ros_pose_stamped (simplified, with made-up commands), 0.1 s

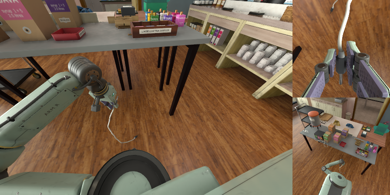R 586 33 566, 21 -12 -97, 50 87 0, 16. Base. Camera 231 -26 967, 64 -22 -74, -32 -95 0
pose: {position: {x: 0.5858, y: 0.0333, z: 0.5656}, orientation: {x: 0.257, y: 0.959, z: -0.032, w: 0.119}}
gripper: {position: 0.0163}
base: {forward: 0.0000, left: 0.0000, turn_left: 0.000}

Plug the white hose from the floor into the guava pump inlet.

pose: {position: {x: 0.5858, y: 0.0333, z: 0.5696}, orientation: {x: 0.257, y: 0.959, z: -0.032, w: 0.118}}
gripper: {position: 0.0000}
